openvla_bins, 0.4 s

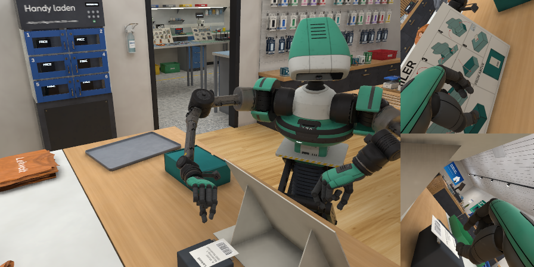R 22 242 982, 2 88 -47, 45 -43 -79, 13, tips 15 27 125, 16 67 125, 6 44 74, -10 40 66, -22 39 59. L 363 195 933, 0 94 35, 97 9 -24, 30, tips 15 -24 124, 24 -69 125, 6 -69 125, -10 -40 66, -21 -39 59. Base. Camera 706, -2 -94 -35

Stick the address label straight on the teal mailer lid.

139 151 138 89 150 119 34 128 128 128 127 128 128 128 128 128 128 128 128 128 128 128 128 128 128 128 128 128 80 128 128 128 128 128 128 128 128 128 128 128 128 128 128 128 128 128 128
